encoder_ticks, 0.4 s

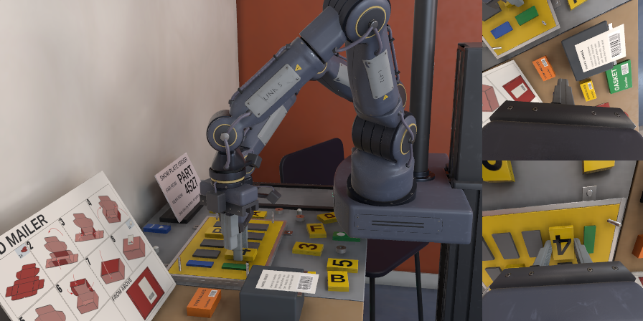R joints -56 83 -9 64 -3 50 56, 384 241 833, 0 0 -100, 1 100 0, 43. L joints 60 20 28 107 -35 49 -131, 349 460 957, 0 0 -100, -88 48 0, 0. Torso joints 573. Base. Camera 91 1421 1413, 22 -93 -28, -97 -22 -4
1415,2987,1942,2779,2009,2613,2688,43,2733,2278,2365,3261,1648,2601,556,0,573,0,0,2048

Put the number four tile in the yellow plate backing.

1418,3004,1942,2771,2009,2605,2688,33,2733,2280,2364,3259,1648,2602,556,0,572,0,0,2048
